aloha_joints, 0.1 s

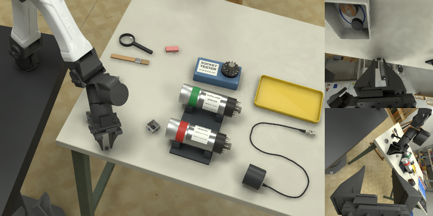R joints -9 -5 139 50 32 37, 253 -170 134, 9 84 -53, 71 32 63, 75. L joints 30 11 133 2 72 -25, 356 87 13, 30 -53 -79, 87 49 0, 22. Camera 551 -598 1175, -5 59 -81, 98 18 7
[0.526, 0.187, 2.327, 0.038, 1.254, -0.435, 0.30, -0.155, -0.079, 2.427, 0.866, 0.564, 0.644, 1.00]

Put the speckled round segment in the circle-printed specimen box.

[0.526, 0.187, 2.327, 0.038, 1.254, -0.435, 0.21, -0.155, -0.079, 2.427, 0.866, 0.564, 0.644, 1.00]
